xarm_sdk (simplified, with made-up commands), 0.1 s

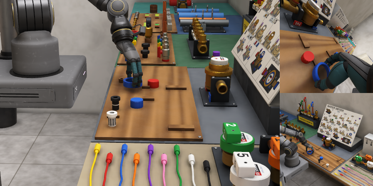R 330 47 854, 0 0 -100, 35 -94 0, 50, tips 13 7 104, 20 69 105, 6 70 105. Base. Camera 389 -1261 1264, -3 95 -32, 100 3 0
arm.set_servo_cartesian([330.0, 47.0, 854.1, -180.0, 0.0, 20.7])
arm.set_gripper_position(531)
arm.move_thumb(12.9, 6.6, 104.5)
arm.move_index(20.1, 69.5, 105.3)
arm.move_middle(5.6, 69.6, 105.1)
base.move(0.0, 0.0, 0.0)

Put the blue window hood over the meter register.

arm.set_servo_cartesian([359.1, 40.4, 888.0, -180.0, 0.0, 28.2])
arm.set_gripper_position(378)
arm.move_thumb(13.7, 22.8, 103.6)
arm.move_index(19.1, 61.4, 104.6)
arm.move_middle(5.6, 60.3, 103.3)
